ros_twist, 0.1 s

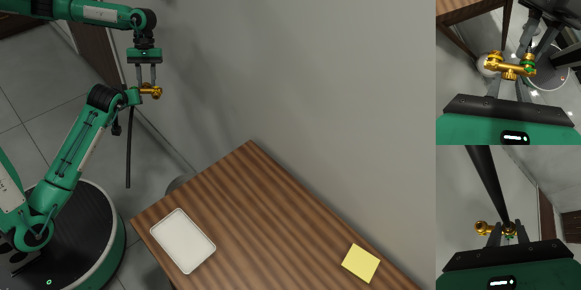R 476 -146 121, 55 48 -68, -78 60 -21, 30. L 548 -113 124, -34 -39 -86, -79 61 3, 33. Camera 183 -947 891, 39 48 -78, 77 -63 0

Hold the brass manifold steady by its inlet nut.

right_twist: {linear: {x: 0.008, y: 0.004, z: -0.001}, angular: {x: 0.46, y: 0.54, z: 0.07}}
right_gripper: {position: 0.017}
left_twist: {linear: {x: 0.000, y: 0.000, z: 0.000}, angular: {x: 0.00, y: 0.00, z: 0.00}}
left_gripper: {position: 0.017}
